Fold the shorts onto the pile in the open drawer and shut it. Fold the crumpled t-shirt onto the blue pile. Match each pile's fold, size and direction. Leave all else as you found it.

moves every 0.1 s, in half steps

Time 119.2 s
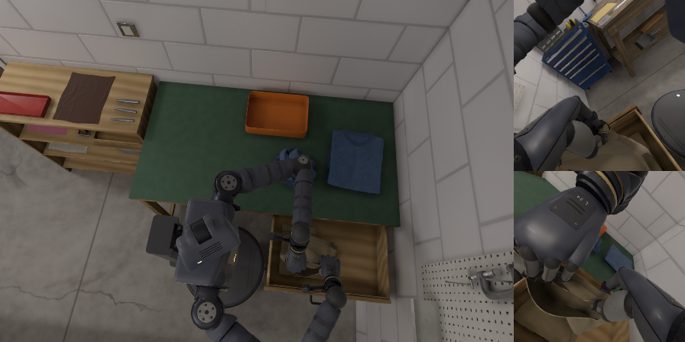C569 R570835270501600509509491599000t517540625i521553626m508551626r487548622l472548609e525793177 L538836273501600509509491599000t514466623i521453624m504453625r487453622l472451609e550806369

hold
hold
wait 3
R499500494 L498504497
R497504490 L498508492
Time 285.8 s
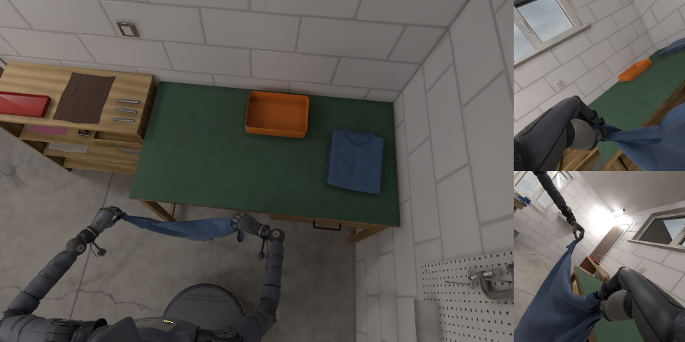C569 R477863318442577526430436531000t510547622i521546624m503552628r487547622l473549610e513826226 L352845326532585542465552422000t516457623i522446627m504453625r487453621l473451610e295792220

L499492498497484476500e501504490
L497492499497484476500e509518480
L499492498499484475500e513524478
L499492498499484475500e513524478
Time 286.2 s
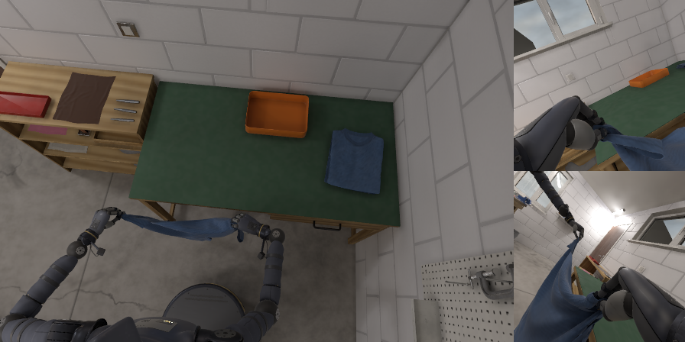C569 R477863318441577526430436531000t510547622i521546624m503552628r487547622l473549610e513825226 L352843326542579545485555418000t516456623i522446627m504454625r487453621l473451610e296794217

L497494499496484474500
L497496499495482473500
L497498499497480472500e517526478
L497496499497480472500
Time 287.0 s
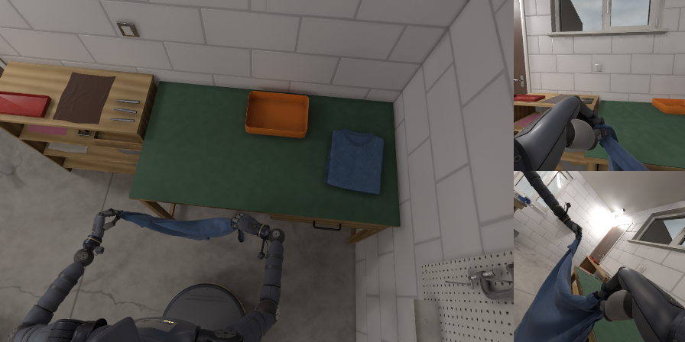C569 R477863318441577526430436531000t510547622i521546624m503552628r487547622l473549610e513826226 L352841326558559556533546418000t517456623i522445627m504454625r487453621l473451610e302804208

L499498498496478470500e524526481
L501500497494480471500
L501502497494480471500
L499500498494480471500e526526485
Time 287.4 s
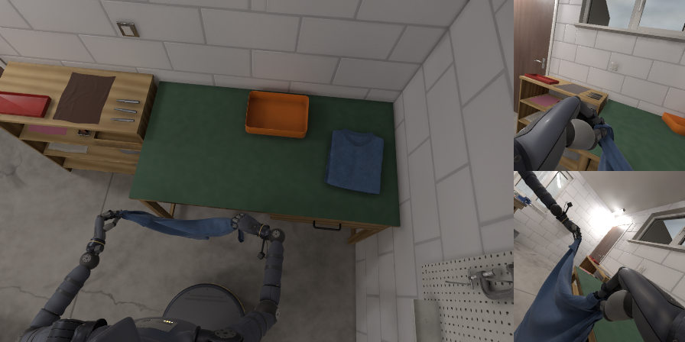C569 R477863318442577526430436531000t510547622i521546624m503552628r487547622l473549610e513826226 L351840326560548564555532423000t517456623i522445627m504454625r487453621l473451610e307809205

L499502498494480471500
L501502497492482472500
L502502499492482472500
L502502499492482472500e524520490
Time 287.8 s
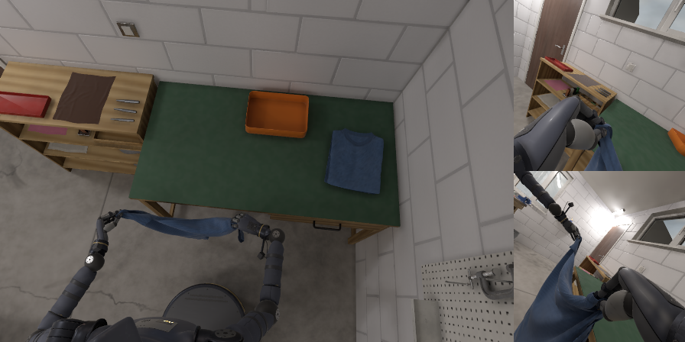C569 R477862318442577526430436531000t510547622i521546624m503552628r487547622l473549610e513826226 L352841326560538570571514431000t517456623i522445627m504454625r487453621l473451610e311813203

L501504497491482473500
L501504497492482475500
L502504499492484475500
L500504500491484473500
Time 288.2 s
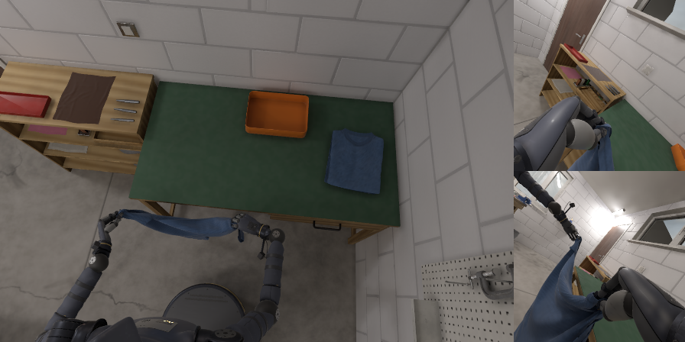C569 R477863318442577526430436531000t510547622i521546624m503552628r487547622l473549610e513826226 L352841326558531575580495440000t517455623i522445627m504454625r487453621l473451610e316817201

L500506500491484473500e523516496
L502506499490486476500e530520491
L501504497490486476500t505462475
L501506497490486476500
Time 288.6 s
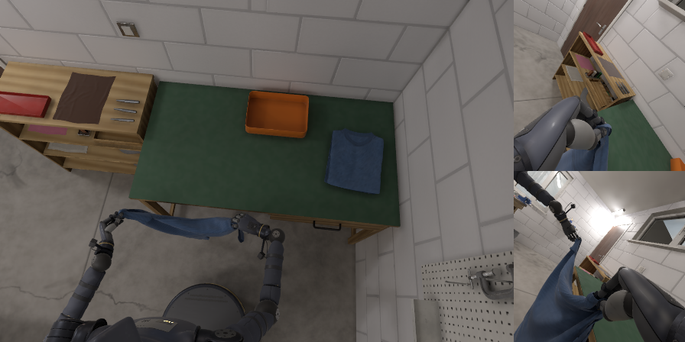C569 R477863318442577526430436531000t510547622i521546624m503552628r487547622l473549610e513825226 L352843326555526580583474451000t517455623i522444627m504454625r487453621l473451610e321820200

L500506500488486477500
L500508500487486475500e514510503
L500508500487488475500e522514501
L502508499488490477500
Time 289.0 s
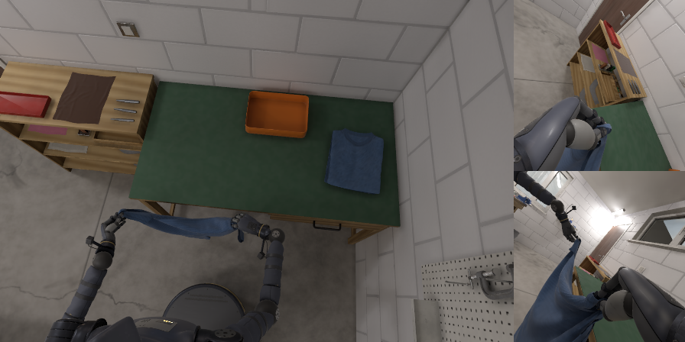C569 R477863318442577526430436531000t510547622i521546624m503552628r487547622l473549610e513825226 L352844326551524582581454463000t517455623i522444627m504454625r487453621l473451610e324822201

L502506499488490477500
L500508500488488477500
L500508500487488478500e516510504
L500510500487490478500e523514503
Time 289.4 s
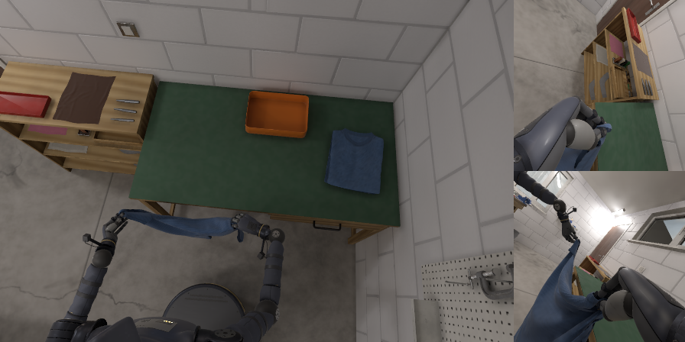C569 R477863318442577526430436531000t510547622i521546624m503552628r487547622l473549610e513825226 L352846326548523584574438475000t517455623i522444627m504454625r487453621l473451610e327824202

L502508499487492478500e516510504
L502508499487492478500e505504509
L500510500487492478500e499502510
L497512499487492478500e499502510
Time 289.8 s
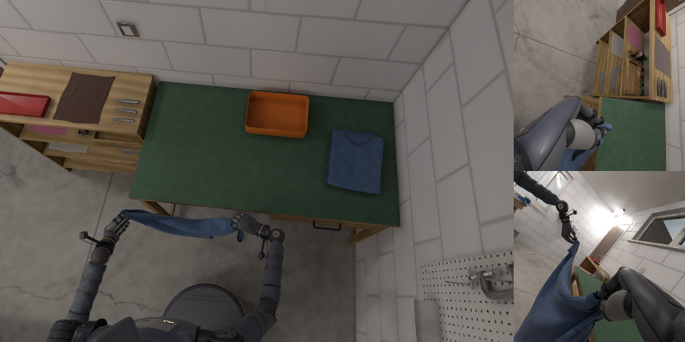C569 R477863318441577526430436531000t510547622i521546624m503552628r487547622l473549610e513825226 L352849326547523585563424486000t517454623i522444627m504454625r487453621l473451610e329826204

L500510500487492478500e497500511
L500510500487492478500e499500510
L500512500487494478500e511506507
L500512500487494478500e523512507
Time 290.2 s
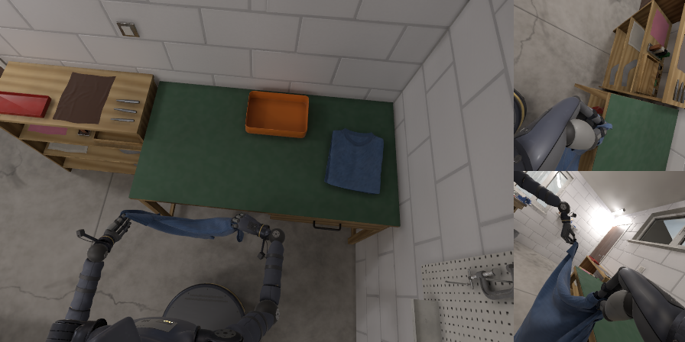C569 R477863318442577526430436531000t510547622i521546624m503552628r487547622l473549610e513825226 L352851326546524585549413498000t517454623i523444627m504454625r487453621l473451610e330826206

L500510500487494478500e515510510
L500510500488496479500
L500506500493498488500
hold
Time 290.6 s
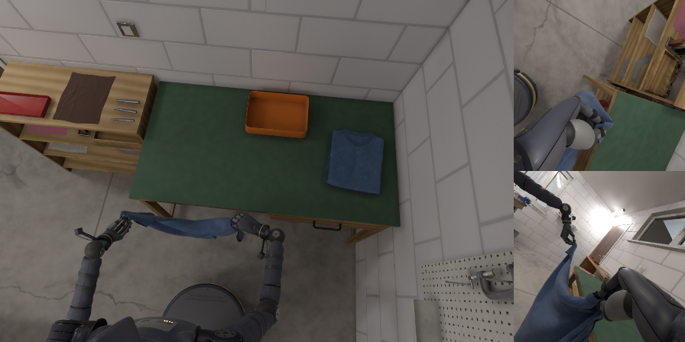C569 R477863318442577526430436531000t510547622i521546624m503552628r487547622l473549610e513826226 L352853326547524585538408505000t517454623i523444627m504454625r487453621l473451610e332828208

hold
L499498498500500500500
hold
hold
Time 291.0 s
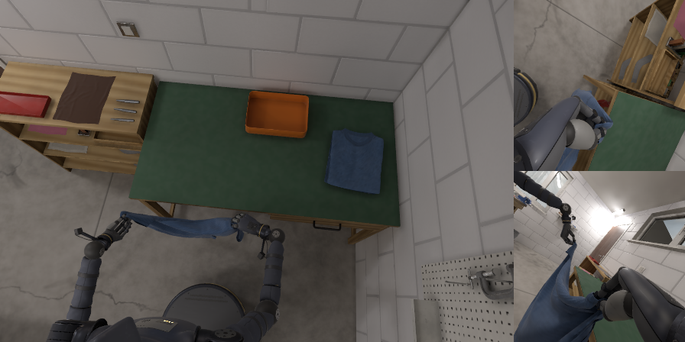C569 R477863318442577526430436531000t510547622i521546624m503552628r487547622l473549610e513826226 L352853326547524585538408505000t517454623i523444627m504454625r487453621l473451610e332828208

hold
hold
hold
hold
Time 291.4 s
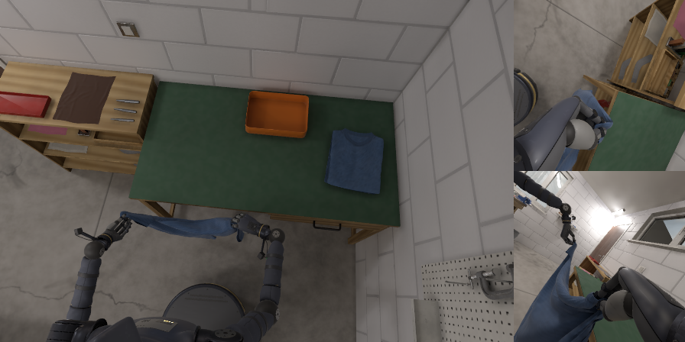C569 R477863318442577526430436531000t510547622i521546624m503552628r487547622l473549610e513826226 L352853326547524585538408505000t517454623i523444627m504454625r487453621l473451610e332828208

hold
hold
hold
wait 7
R502500499498504504500
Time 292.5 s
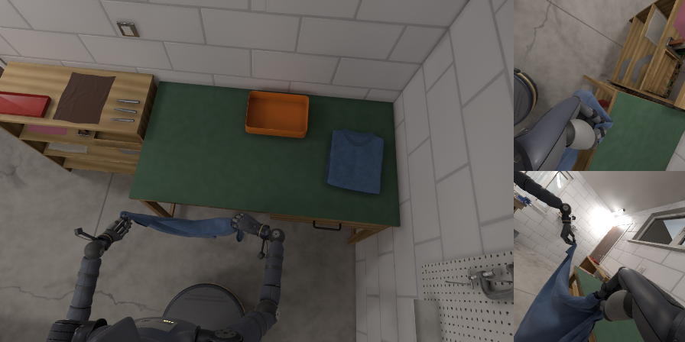C569 R477863318442577526430436531000t510547622i521546624m503552628r487547622l473549610e513826226 L352853326547524585538408505000t517454623i523444627m504454625r487453621l473451610e332828208

R502498499494508506500 L498498501
R504498500489510509500 L498496501
R504496500486514511500 L497496502
R503498498484518512500 L497494502
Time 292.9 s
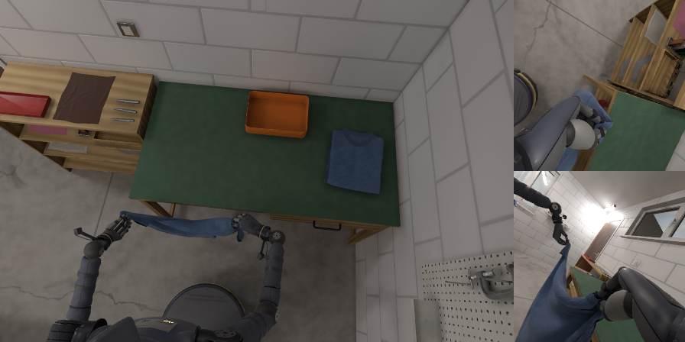C569 R478862318439575525437434542000t510547622i521546624m503552628r487547622l473549610e512826224 L351852326547524585538408505000t517454623i523444627m504454625r487453621l473451610e332827208

R505498497482520513500 L497494502
R506496499479520515500 L498494504
R504496500479520515500 L498494504
R504496500479520515500 L498494504
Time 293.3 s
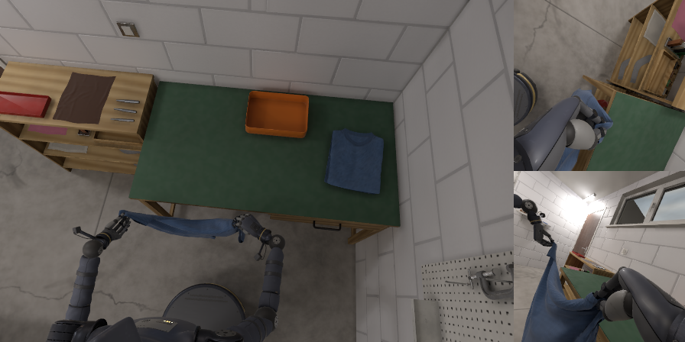C569 R479861318434572523452436560000t510547622i521546624m503552628r487547622l473549610e511828219 L351851327547524585538408505000t517454623i523444627m504454625r487453621l473451610e331827209

R506498499480520517500 L498494504500498500500
R504496500481522516500 L498496504
R503498498479522515500i496477487 L500496504
R503498498479520515500 L500494504
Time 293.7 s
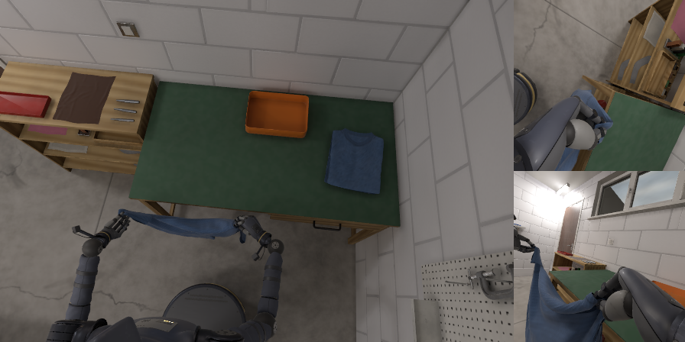C569 R479861318430568523468441574000t510547622i521546624m503552628r487547622l473549610e510829214 L350850328546524585538408506000t517454623i523444627m504454625r487453621l473451610e331827210

R506498499480520514500 L499494505
R504498500480520514500 L499496505
R504498500479520515500 L499496505501500502500
R504498500479520515500 L499496505
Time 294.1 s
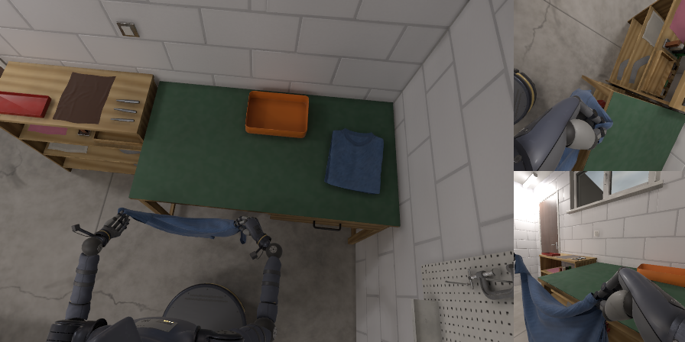C569 R480860317426563523486452587000t510547622i522546624m503552628r487547622l473549610e510830209 L350849329546524585538408506000t517454623i523444627m504454625r487453621l473451610e331827211

R505498497479522515500 L499496505
R503496498480522514500 L499496505
R503498498481520516500e511496479 L499496505
R504498500480520517500 L499498505
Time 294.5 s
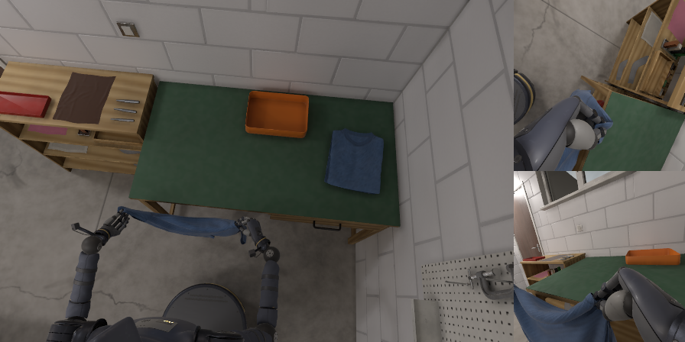C569 R481860317423558526506466594000t510547622i522546624m503552628r487547622l473549610e511829205 L350849331546524585539408505000t517454623i523444627m504454625r487453621l473451610e331827213

R506500499479520515500 L500498507
R503498498479520515500 L500498507
R503498498479520515500 L500498507
R503498498479520515500 L501498506
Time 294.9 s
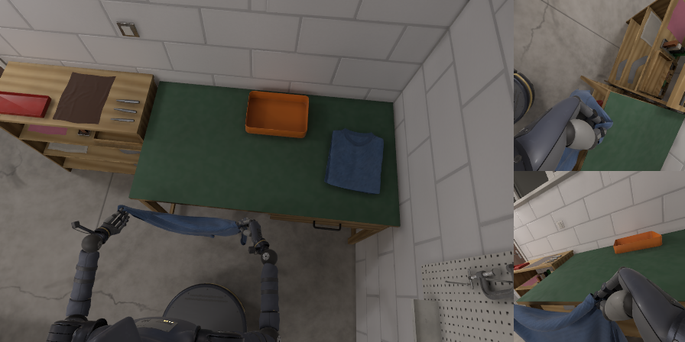C569 R482859317421553529523483596000t510547622i522547624m503552628r487547622l473549610e514828201 L350848332546524585539408505000t517454623i523444627m504454625r487453621l473451610e331827215

R502498499479520515500 L501498506503498501500
R502500499479520515500 L500498507
R504500500476518514500 L500500507
R504498500474518515500 L500500507
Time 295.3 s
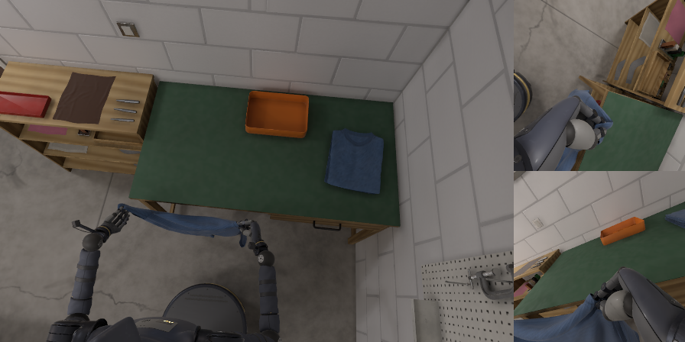C569 R482859317419549532539505592000t510547622i522547624m503552628r487547622l473549610e514828199 L350848334545523586539408504000t517454623i523444627m504454625r487453621l473451610e332828216

R503498501474516515500 L501500509
R502498499473516514500 L501500509
R503498501473516514500 L502500508
R504498502476516514500 L502498508500498500500
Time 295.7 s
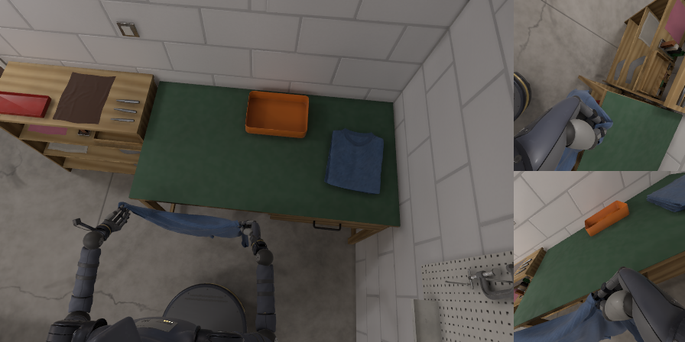C569 R483859317418547533549527583000t510548621i522547624m503552628r487547622l473549610e510830200 L350848336545523586539408504000t517454623i523444627m504454625r487453621l473451610e333828218

R504500500473514514500 L501498509
R503498501473514514500 L502500511
R503498501474516515500 L502500511
R503498501474516515500 L502498511
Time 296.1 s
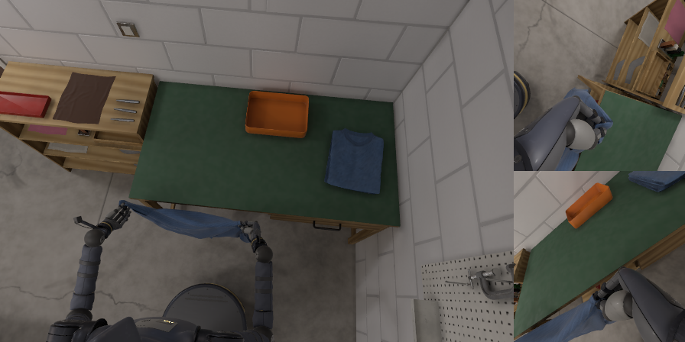C569 R484858317417544534554548570000t510548621i522547624m503552628r487547622l473549610e507831203 L350848338545524586539408505000t517454623i523444627m504454625r487453621l473451610e334828220

R503498501473514514500 L502498511500498500500
R503500501475514513500 L503500512
R503500501475516513500 L503500512e498496513
R501500502473516514500 L503500512
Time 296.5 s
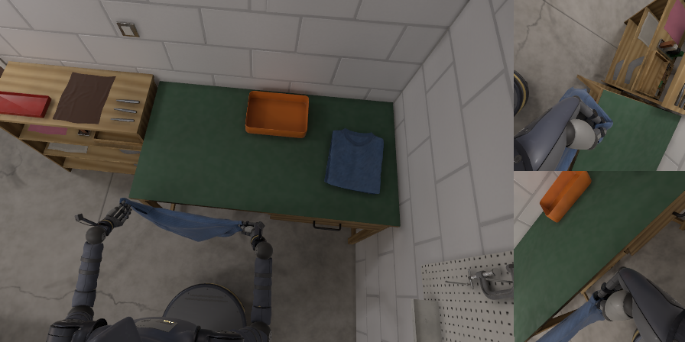C569 R484858317416542535555566552000t510548621i522547624m503552628r487547622l473549610e505831207 L351848341544524587539408505000t517454623i523444627m504454625r487453621l473451610e334828223

R502498503473514514500 L503500512
R503498501473514514500 L503500512
R504498502476514514500 L504498514500498500500
R503500501476514514500 L504498514
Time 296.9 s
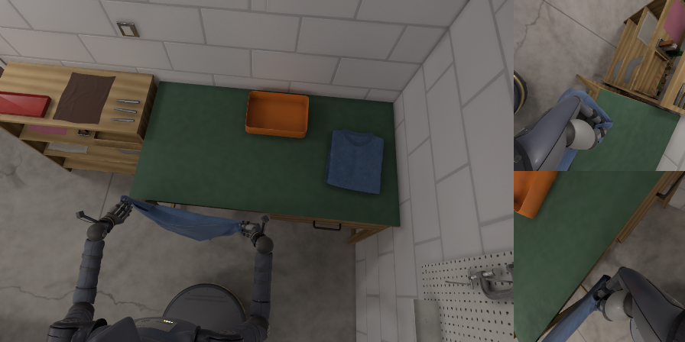C569 R485858318416540536552580532000t510548621i522547625m503552628r487547622l473549610e504831213 L352848344543524587539408505000t517454623i523444627m504454625r487453621l473451610e335828226

R501498502473516514500 L504500511
R501498502473516514500 L503500512
R501498502473514514500 L504498514
R501500502474514515500 L504498514
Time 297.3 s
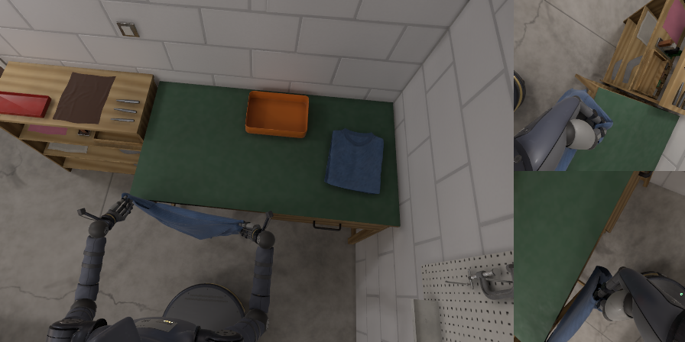C569 R485858319416539538545589509000t510548621i522547625m503552628r487547622l473549610e503831219 L352848347543524587539408506000t517454623i523444627m504454625r487453621l473451610e337828229

R504500502476514514500 L504500514
R504500502478512511500 L504500514500498500500
R501500502480512510500 L504500511
R500500500485510509500 L502498508
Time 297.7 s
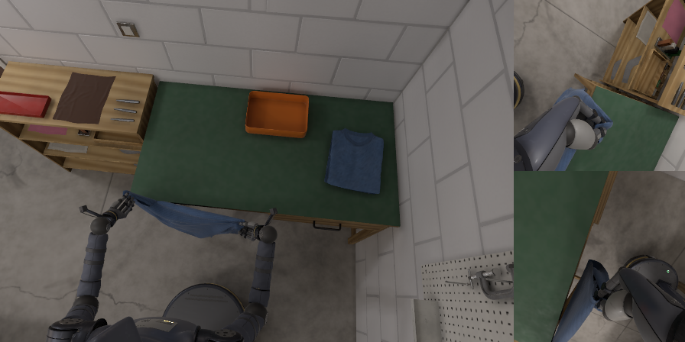C569 R485858319416537540537592491000t511549621i522547625m503552628r487547622l473549610e502830224 L353848350542524587539408506000t517454623i523444627m504454625r487453621l473451610e338828232

R500500500490506506500 L500498504
hold
hold
hold
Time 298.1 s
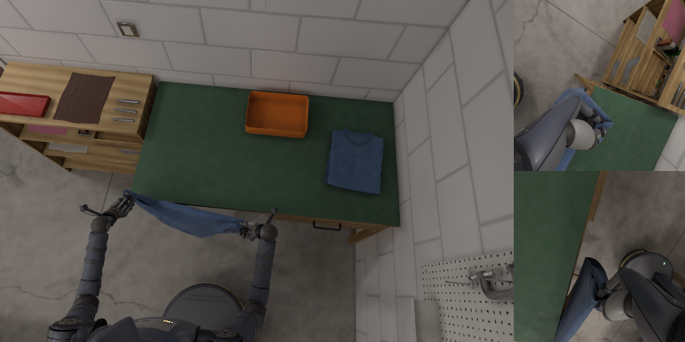C569 R485858319417537541533593484000t511549621i522547625m503552628r487547622l473549610e501830225 L353848351542524587539408506000t517454623i523444627m504454625r487453621l473451610e338828232

L500500500
hold
hold
hold
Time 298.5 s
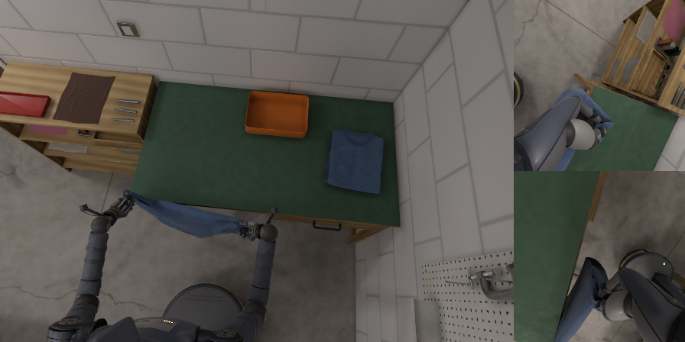C569 R485858319417537541533593484000t511549621i522547625m503552628r487547622l473549610e501830225 L353848351542524587539408506000t517454623i523444627m504454625r487453621l473451610e338828232

hold
R502498499498500501500
hold
hold
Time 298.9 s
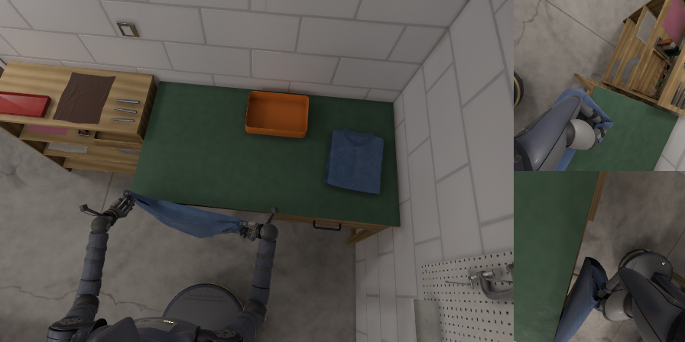C569 R486858319417537541533593484000t511549621i522547625m503552628r487547622l473549610e502830225 L353848351542524587539408506000t517454623i523444627m504454625r487453621l473451610e338828232

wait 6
R501496497 L505500504
R504490495 L511502510
R508482490 L518504517
R510476489 L521506523
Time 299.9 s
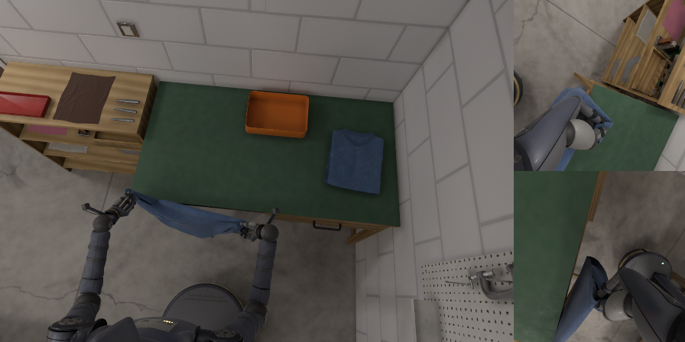C569 R486856318417537541533593484000t511549621i522547625m503552628r487547622l473549610e502830225 L356849353542524587539408506000t517454623i523444627m504454625r487453621l473451610e340828234

R512472488 L525508527
R514468485 L529510532e519496531
R516468484 L529510532e518494534
R515468486 L530510531
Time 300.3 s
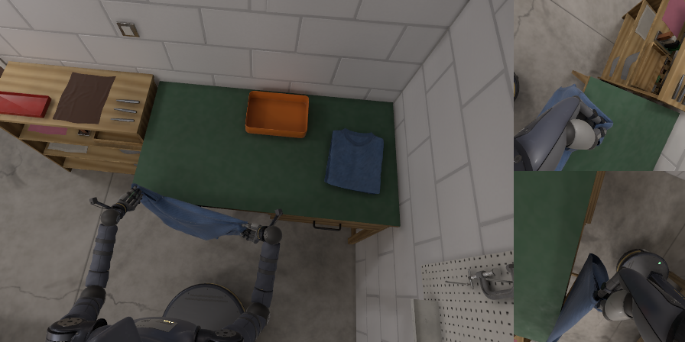C569 R489849315417537541533593484000t511549621i522547625m503552628r487547622l473549610e504829223 L361851360542524587539408506000t517454623i523444627m504454625r487453621l473451610e345827241

R512470488 L526508528
R512474488e523494496 L522506524
R508480490e529492494 L518504517
R505488492498498501500e523492496 L512504512
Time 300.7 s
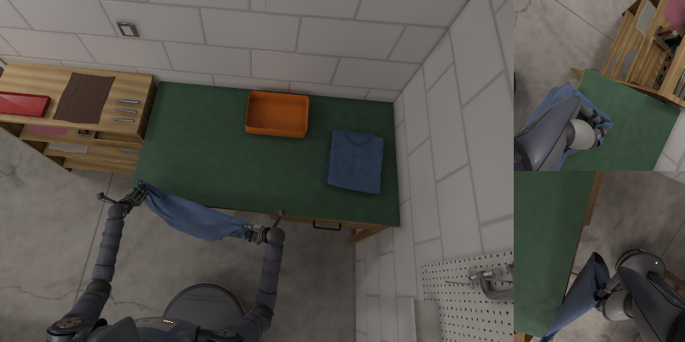C569 R492843313417537541533593484000t511549621i522547625m503552628r487547622l473549610e509828222 L367853366542524587539408506000t517454623i523444627m504454625r487453621l473451610e349826246

R502494496e513494499
hold
hold
hold
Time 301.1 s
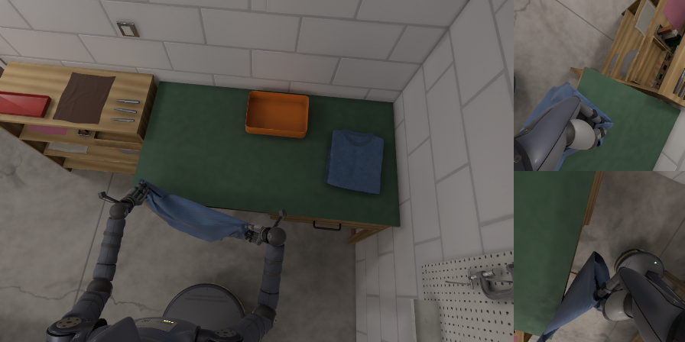C569 R492843313416537540533593483000t511549621i522547625m503552628r487547622l473549610e510827222 L367853366542524587539408506000t517454623i523444627m504454625r487453621l473451610e350826247

B503500500
B511500500
B524500500
B538500500
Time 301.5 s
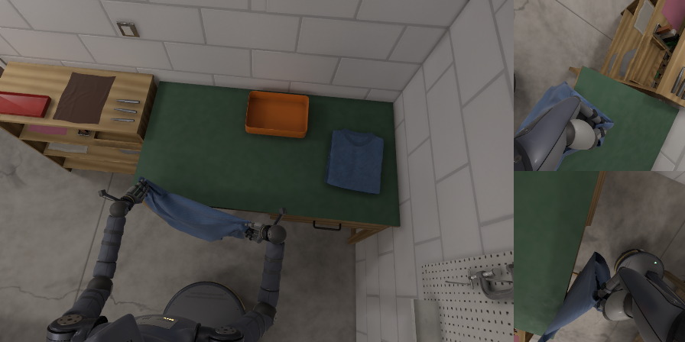C569 R492842316416537540533593484000t511549621i522547625m503552628r487547622l473549610e511827227 L368852370542523588539408506000t517454623i523444627m504454625r487453621l473451610e350826252

B549500500
L502506511 B556500501
B560500501
B560500500
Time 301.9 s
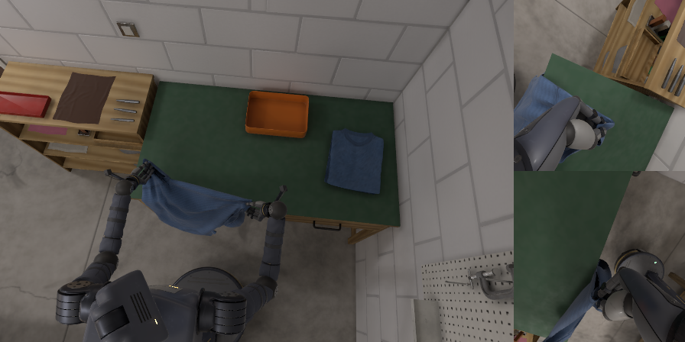C569 R494843342416537540533593483000t511549621i522547625m503552628r487547622l473549610e512827251 L369853395542524587539408506000t517454623i523444627m504454625r487453621l473451610e352826276

B557500500
B552500500
L499498498500500500500 B543500501
B531500500
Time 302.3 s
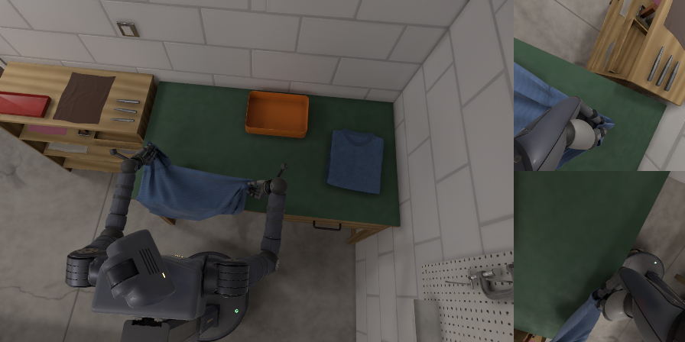C569 R495843363416537540533593483000t511549621i522547625m503552628r487547622l473549610e514827274 L371853416542524587539408507000t517454623i522444627m504454625r487453621l473451610e353826299

B518500500
R499494491502502499500
hold
hold
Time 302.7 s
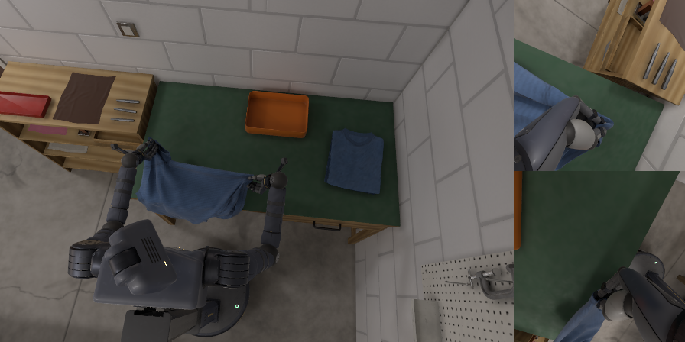C569 R496843369417537541533593483000t511549621i522547625m503552628r487547622l473549610e514828279 L371853422542524587539408507000t517454623i522444627m504454625r487453621l473451610e354826303

hold
hold
L500502504
hold
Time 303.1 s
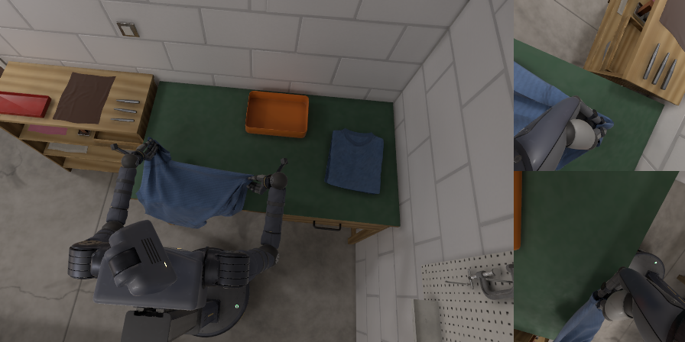C569 R496843369417537541533593483000t511549621i522547625m503552628r487547622l473549610e514828278 L371853423542524587539408507000t517454623i522444627m504454625r487453621l473451610e354826303

hold
hold
hold
hold
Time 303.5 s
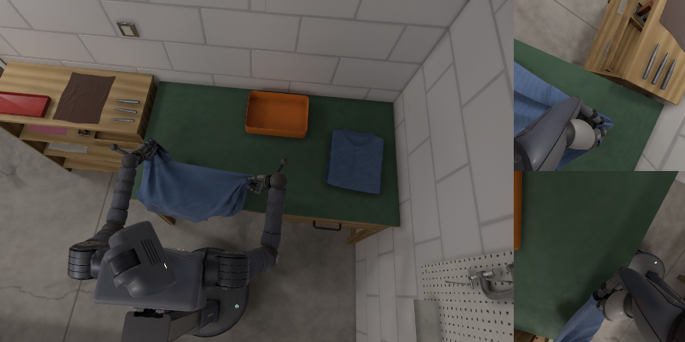C569 R496843369417537541533593484000t511549621i522547625m503552628r487547622l473549610e514828279 L371853422542524587539408506000t517454622i522444627m504454625r487453621l473451610e354826303

L500500500
hold
hold
hold
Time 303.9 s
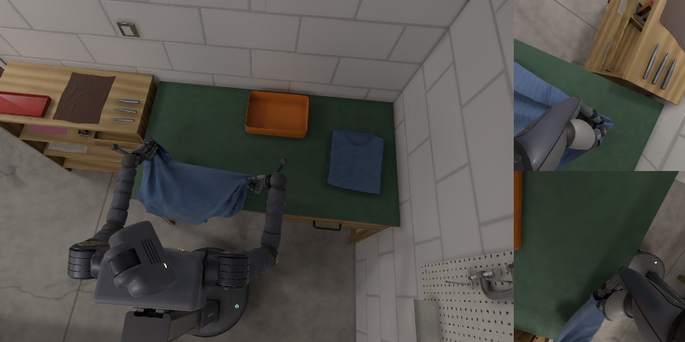C569 R496843369417537541533593484000t511549621i522547625m503552628r487547622l473549610e514828279 L371853422542524587539408506000t517454622i522444627m504454625r487453621l473451610e354826303

hold
hold
hold
hold
